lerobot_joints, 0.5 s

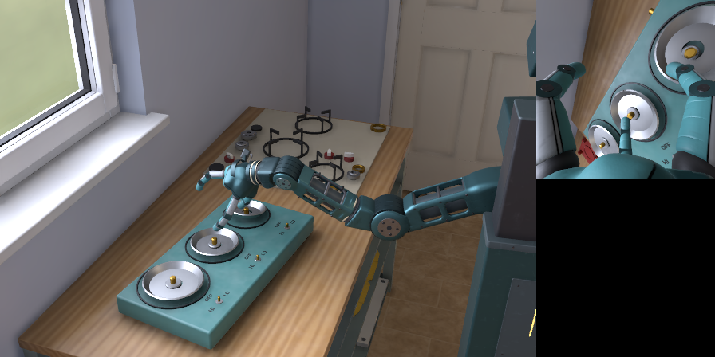R joints -94 58 63 -25 -48 -157, 88 738 134, 14 58 -80, -22 -78 -59, 124, tips 0 -70 153, 61 35 153, -60 35 152. Torso joints 449. Base. Camera -1242 305 1004, 85 19 -49, 22 -98 -1
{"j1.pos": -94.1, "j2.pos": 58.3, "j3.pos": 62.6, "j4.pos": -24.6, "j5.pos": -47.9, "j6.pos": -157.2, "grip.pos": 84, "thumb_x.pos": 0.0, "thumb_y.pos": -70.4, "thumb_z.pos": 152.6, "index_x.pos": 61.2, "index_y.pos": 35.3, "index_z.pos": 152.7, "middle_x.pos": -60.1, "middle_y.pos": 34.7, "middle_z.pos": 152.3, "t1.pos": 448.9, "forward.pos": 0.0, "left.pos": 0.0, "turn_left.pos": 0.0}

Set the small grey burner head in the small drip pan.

{"j1.pos": -84.4, "j2.pos": 60.2, "j3.pos": 64.7, "j4.pos": -22.0, "j5.pos": -59.4, "j6.pos": -159.4, "grip.pos": 59, "thumb_x.pos": 0.0, "thumb_y.pos": -58.0, "thumb_z.pos": 152.7, "index_x.pos": 42.3, "index_y.pos": 24.2, "index_z.pos": 152.7, "middle_x.pos": -39.4, "middle_y.pos": 23.1, "middle_z.pos": 152.3, "t1.pos": 448.9, "forward.pos": 0.0, "left.pos": 0.0, "turn_left.pos": 0.0}
